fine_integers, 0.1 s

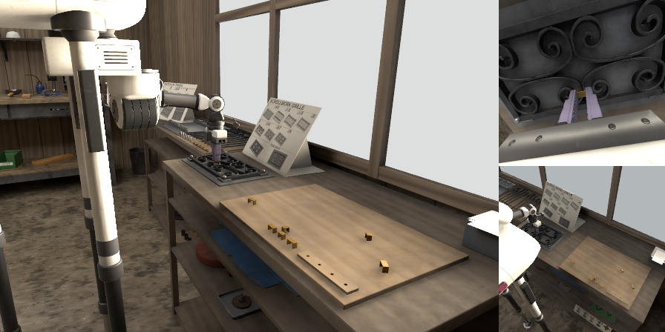R 611 308 50, 0 0 -100, 1 -100 0, 16. Base. Camera 34 -1001 434, 47 84 -28, 87 -49 1
61063,30789,5025,31369,186,0,1580,0,0,0

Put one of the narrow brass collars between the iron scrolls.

61119,30707,4825,31368,187,1,0,2,1,1
